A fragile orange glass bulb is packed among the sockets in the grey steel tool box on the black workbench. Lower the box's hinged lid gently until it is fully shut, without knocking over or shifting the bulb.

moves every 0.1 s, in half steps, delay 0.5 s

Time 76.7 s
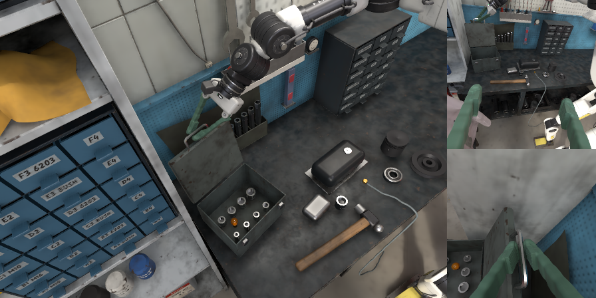C553 R457659380432567471436465568008e580587424 L608619218475547584596502528124e698602137

R528490470502500503500
R541488457502500503500
R556492442505498504500
R563498432506498506500
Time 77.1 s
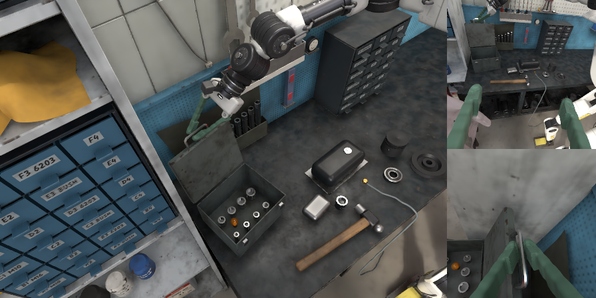C553 R458659380432567471436464568008e581587425 L608619218475547584596502528124e698602137

R566508429506498506500
R564518430504500507500
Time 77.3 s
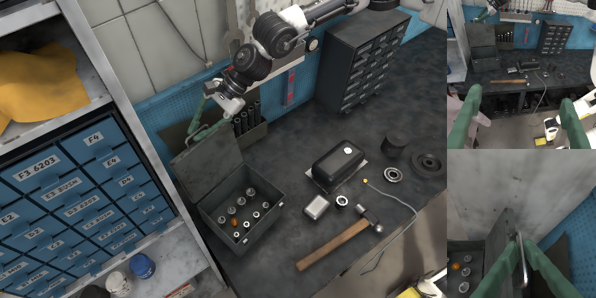C553 R460658378431567472436463568008e583586426 L608619218475547584596502528124e698602137

R562528431504500507500
R562536434506498506500
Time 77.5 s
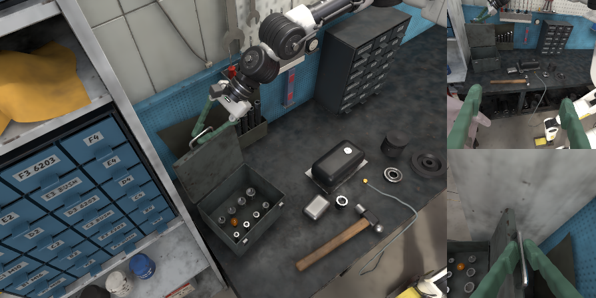C553 R463657374430566472437462567008e584585427 L608619218475547584596502528124e698602137

R558544436506498506500
R556552440506498506500
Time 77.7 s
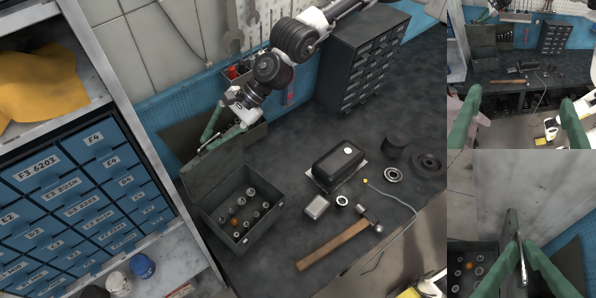C553 R470656367429565474438458566008e586584428 L608619218475547584596502528124e698602137

R552560445506498506500
R547568448504500507500e470538472
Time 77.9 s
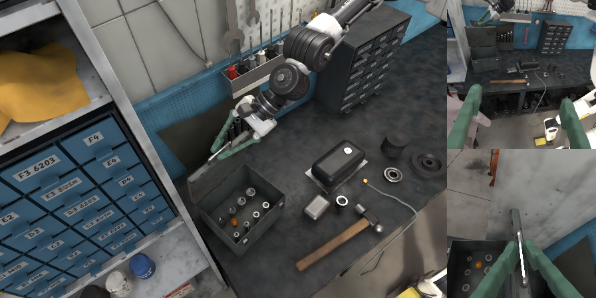C553 R477658359427563475439455565008e586584429 L608619218475547584596502528124e698602137

R542574454505500508500e467542467
R536576460505498508500
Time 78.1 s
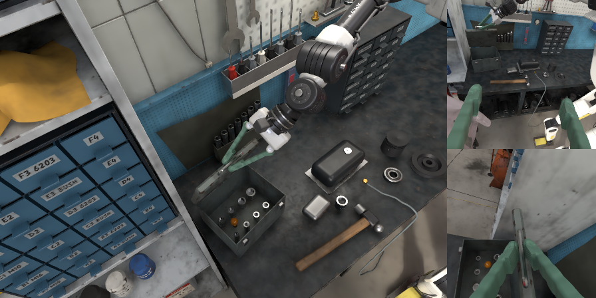C553 R486662350425562477440451564008e585586427 L608619218475547584596502528124e698602137

R531578468506500506500
R525574476506500506500
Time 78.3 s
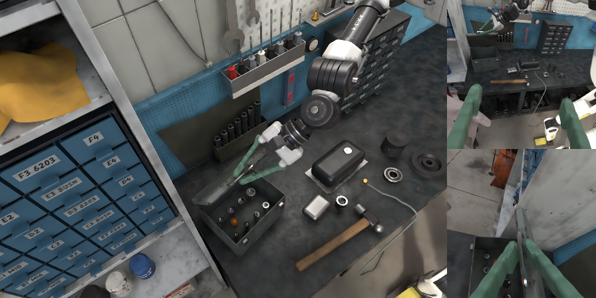C553 R492668344424561478441449562008e582590425 L608619218475547584596502528124e698602137

R518566484503500505500
R514558488503500505500
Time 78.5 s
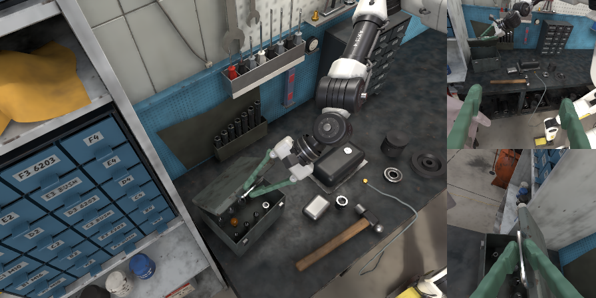C553 R496674340423560478442447561008e580592424 L608619218475547584596502528124e698602137

R509548492
R506540494502498503500
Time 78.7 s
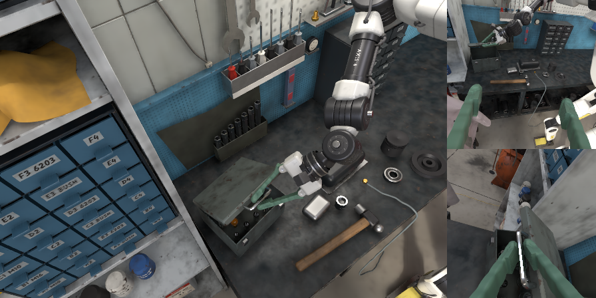C553 R501685334421558480443443560008e575600417 L608619218475547584596502528124e698602137

R502528496
R502520499501500502500
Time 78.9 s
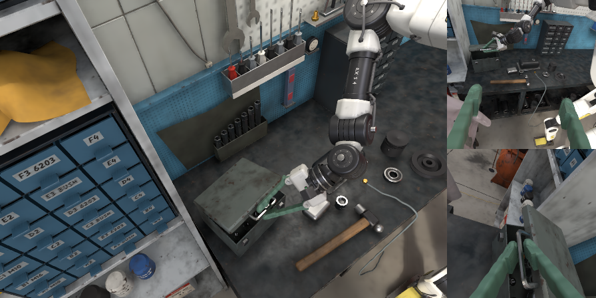C553 R503693332420557481444441558008e573606413 L608619218475547584596502528124e698602137

R502514499
R500512500501500502500
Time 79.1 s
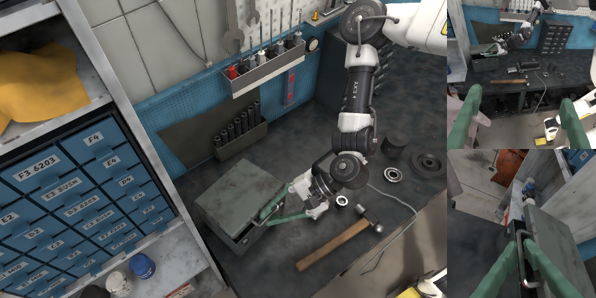C553 R505699330419556482445439558008e572611410 L608619218475547584596502528124e698602137

R500508500
R500506500
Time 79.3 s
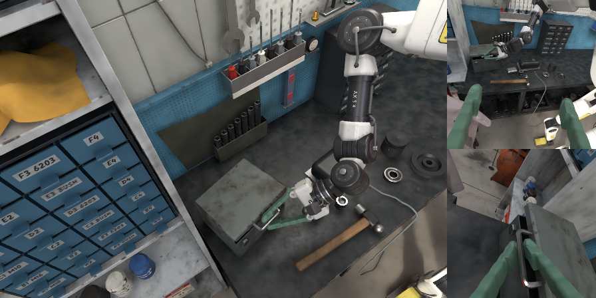C553 R505703330418555482446438557008e571613409 L608619218475547584596502528124e698602137

R500504500
R500504500
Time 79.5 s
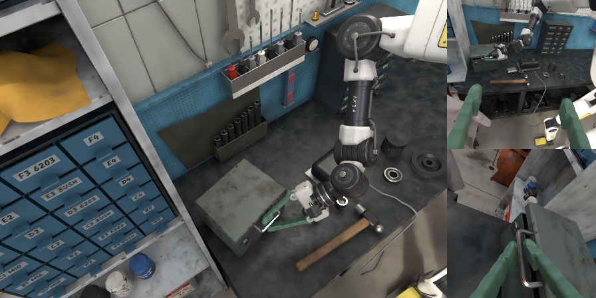C553 R505705330418555482446438557008e571615408 L608619218475547584596502528124e698602137

R500504500
R500504500
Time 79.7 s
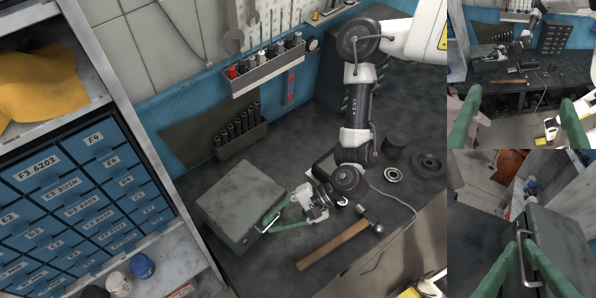C553 R505706330418554482446437556008e571615407 L608619218475547584596502528124e698602137

R500504500
R500504500
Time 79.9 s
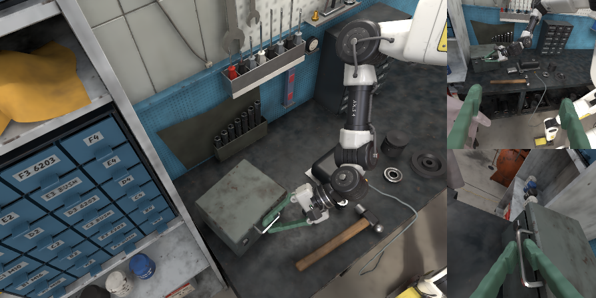C553 R505706330418554482446437556008e571616407 L608619218475547584596502528124e698602137

hold
hold
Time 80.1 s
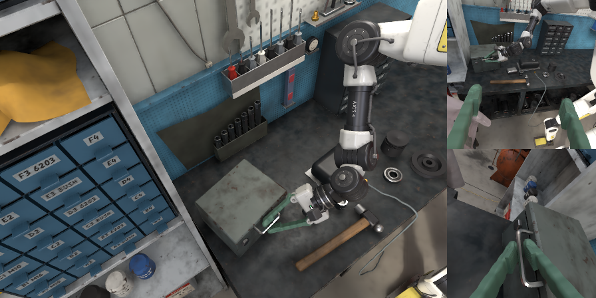C553 R505707330418554482446437556008e571616407 L608619218475547584596502528124e698602137

hold
R500500500500500500513
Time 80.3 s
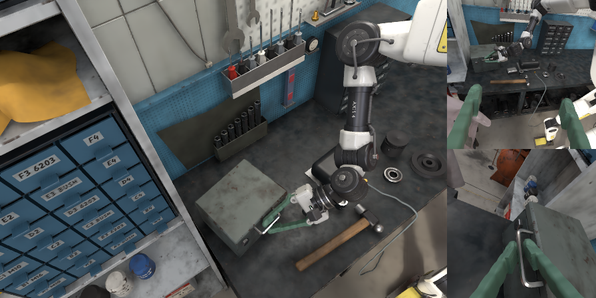C553 R505707330418554482446437556008e571617406 L608619218475547584596502528124e698602137

hold
hold
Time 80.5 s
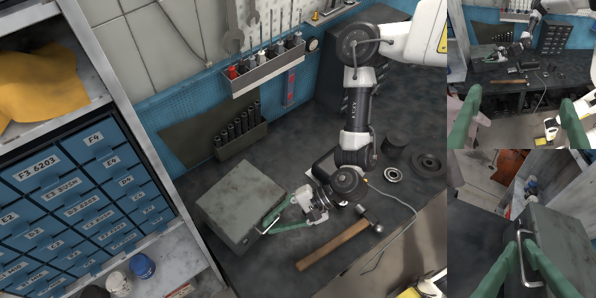C553 R505708330418554482446437556008e571617406 L608619218475547584596502528124e698602137

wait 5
R501496504501500502504
R510490508
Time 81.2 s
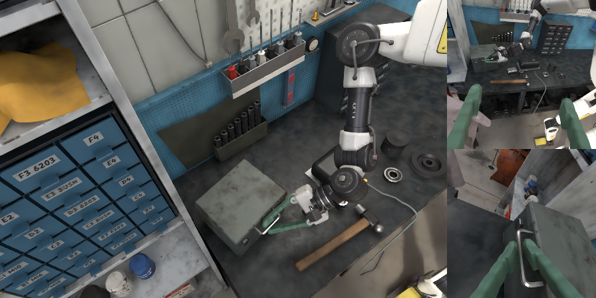C553 R505708330418554482446437556008e571617406 L608619218475547584596502528124e698602137

R524482511499502498526
R539474513495502496500
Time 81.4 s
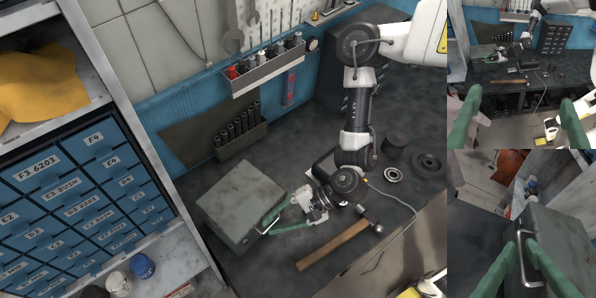C553 R506708329418554482446437556018e571617406 L608619218475547584596502528124e698602137

R546464513493500493540
R553456511492500491535
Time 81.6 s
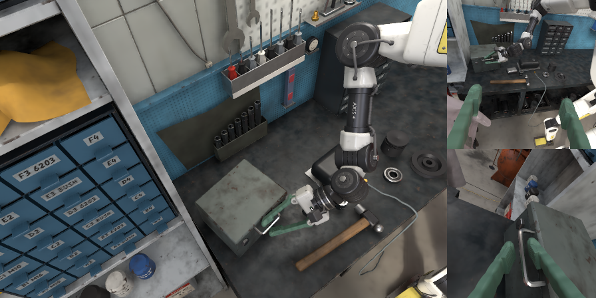C553 R506708329418554482446437556020e571617406 L608619218475547584596502528124e698602137

R548450507489500490540
R540450507490500492536
